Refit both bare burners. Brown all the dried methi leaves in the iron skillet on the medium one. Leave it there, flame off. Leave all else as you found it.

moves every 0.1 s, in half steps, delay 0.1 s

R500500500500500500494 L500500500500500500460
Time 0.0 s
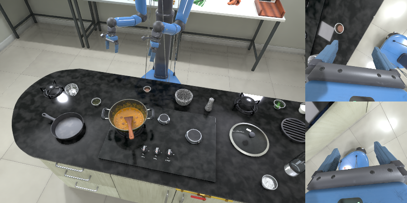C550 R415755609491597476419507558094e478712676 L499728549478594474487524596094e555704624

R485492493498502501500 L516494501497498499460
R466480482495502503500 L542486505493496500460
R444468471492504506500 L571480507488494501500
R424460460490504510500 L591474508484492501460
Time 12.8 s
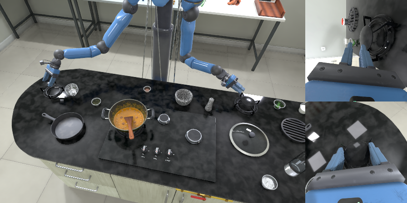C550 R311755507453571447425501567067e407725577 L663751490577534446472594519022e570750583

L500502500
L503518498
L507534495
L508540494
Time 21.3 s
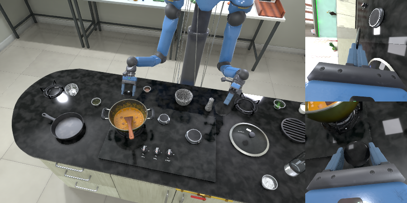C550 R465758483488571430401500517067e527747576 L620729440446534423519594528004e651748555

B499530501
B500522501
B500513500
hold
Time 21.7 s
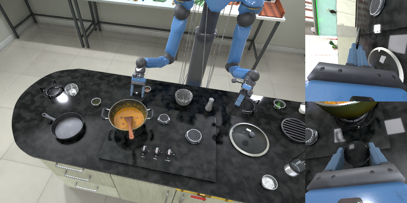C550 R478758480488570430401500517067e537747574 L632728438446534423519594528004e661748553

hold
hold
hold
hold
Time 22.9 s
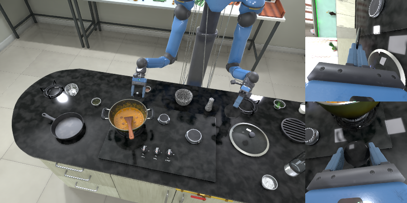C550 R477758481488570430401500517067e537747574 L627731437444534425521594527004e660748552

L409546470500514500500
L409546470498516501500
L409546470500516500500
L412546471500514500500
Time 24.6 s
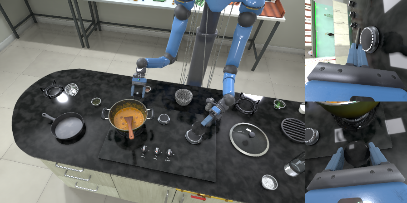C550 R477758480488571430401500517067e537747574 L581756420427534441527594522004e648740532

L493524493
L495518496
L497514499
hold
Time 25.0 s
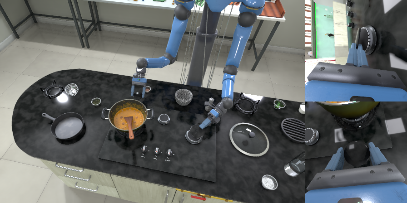C550 R477758480488571430401500517067e537747574 L580761419427534441527594521004e647739530

hold
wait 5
L501498502
hold
hold
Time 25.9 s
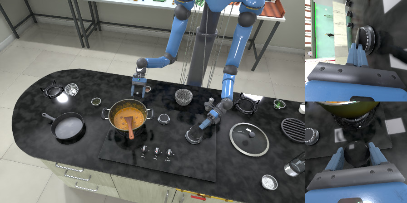C550 R477758480488571430401500517067e537747574 L580762419427534441527594521004e647739530

hold
L498498501500500500516
hold
hold
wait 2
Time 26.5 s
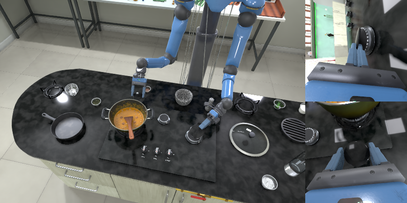C550 R477758480488571430401500517067e537747574 L579762419427534441527594521010e647739530

hold
hold
hold
L504512502
L505522504
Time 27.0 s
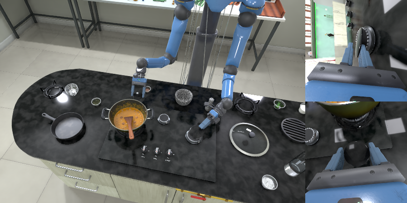C550 R477758480488571430401500517067e537747574 L579762419427534441527594521020e647739530

L505524504
L501522502
L501522502
L502518503
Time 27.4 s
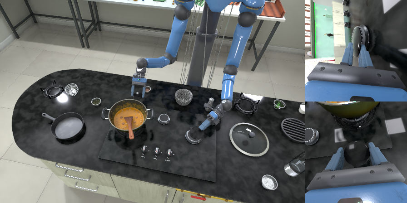C550 R477758480488571430401500517067e537747574 L580767419427534441527594521020e647739530

L510512508
L517504515
L517494515
L514486510
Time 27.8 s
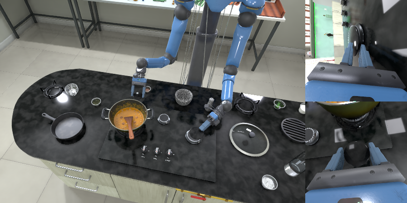C550 R477758480488571430401500517067e537747574 L582769421427534441527594521020e648740532

L504482502
L494486495
L486492490
L486498490
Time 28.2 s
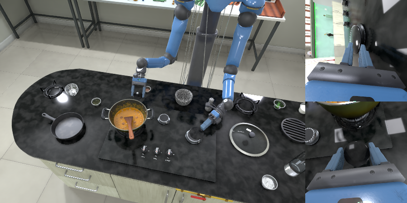C550 R477758480488571430401500517067e537747574 L583766422427534441527594521020e649741533

L488500489
L488498489
L486498490
L486498490
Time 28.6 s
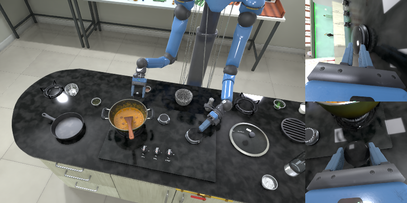C550 R477758480488571430401500517067e537747574 L580766419427534441527594521020e647738529

hold
hold
hold
R525498487500494500500 L509478506
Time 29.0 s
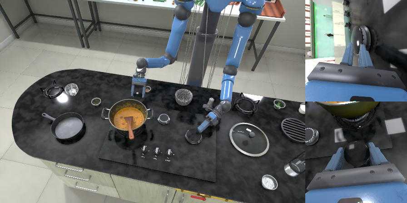C550 R477758480488571430401500517067e537747574 L578766418427534441527594521020e646738528

R552500474500488500500 L516458513
R574500464500484500500 L520454515
R590498455500480500500 L516460513
R596500453500480500500 L510476508
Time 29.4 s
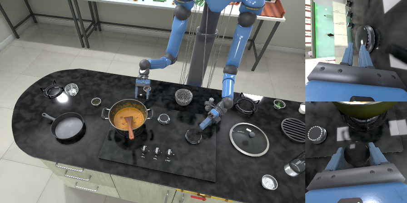C550 R487759475493571430400500509067e539747573 L581759420427534441527594521020e648740531

R598500452500478500500 L504492502
R595500452500478500500
R592500454499480498500
R574500464499484498500
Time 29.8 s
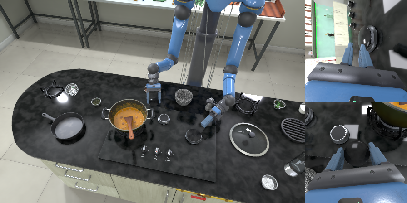C550 R511759463506571430400500492067e543747570 L582756421427534441527594521020e648740532

R551498475500488500500
R525498487
hold
hold
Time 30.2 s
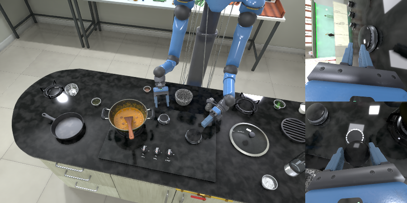C550 R521759459511571430401500485067e544746568 L582756421427534441527594521020e648740532

hold
R503510486
R507524471
R510532462
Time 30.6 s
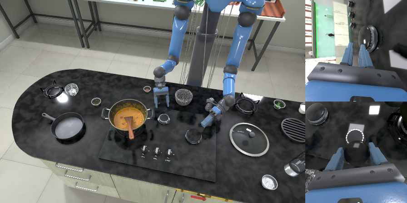C550 R521760458511571430401500485067e544746567 L582756421427534441527594521020e648740532

R508532458
R508528458498498501500
R508524463
R507516468
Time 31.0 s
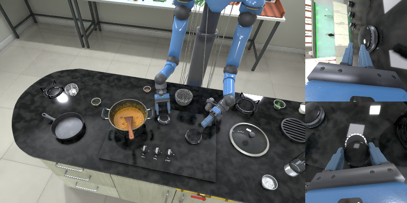C550 R523767449511571430401500484067e543745562 L582756421427534441527594521020e648740532

R506508474
R504504481
R502504489
R501502494499500498500
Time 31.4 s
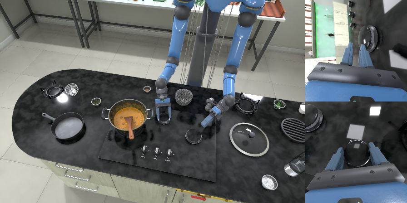C550 R524770443511571430401499484067e543743558 L582756421427534441527594521020e648740532

hold
hold
R500502500500500500518
hold
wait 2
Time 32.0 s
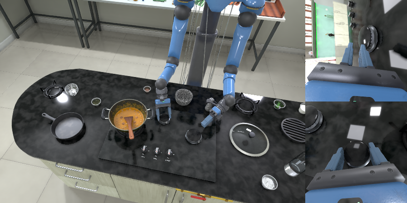C550 R524770442511570430401500484067e543743558 L582756421427534441527594521020e648740532

hold
hold
hold
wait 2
R498494511 L513490523503498501500
